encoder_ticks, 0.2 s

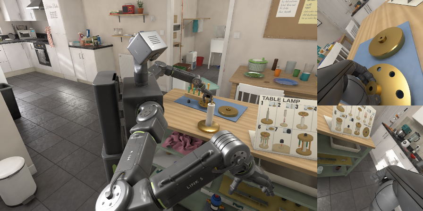R joints -64 60 92 126 90 -81 7, 314 -473 1024, 0 0 -100, 100 0 0, 81, tips 13 -10 103, 18 89 104, 3 90 105, -11 90 102, -24 88 86. L joints 102 67 -119 86 89 -35 11, 582 401 869, 0 0 -100, -98 18 0, 22, tips 13 -22 104, 20 -56 105, 5 -56 105, -8 -34 52, -17 -33 47. Torso joints 660. Base. Camera 10 -772 1476, 14 88 -45, 99 -16 -1
1323,2735,3092,3486,3070,1128,2126,81,13,-10,103,18,89,104,3,90,105,-11,90,102,-24,88,86,3204,2812,691,3029,3058,1648,2176,22,13,-22,104,20,-56,105,5,-56,105,-8,-34,52,-17,-33,47,660,0,0,2048

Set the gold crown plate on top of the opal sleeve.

1323,2734,3092,3486,3070,1129,2125,81,13,-10,103,18,89,104,3,90,105,-11,90,102,-24,88,86,3267,2832,725,3075,3065,1557,2173,7,16,-51,93,18,-40,100,5,-41,99,-8,-34,51,-17,-33,45,660,0,0,2048
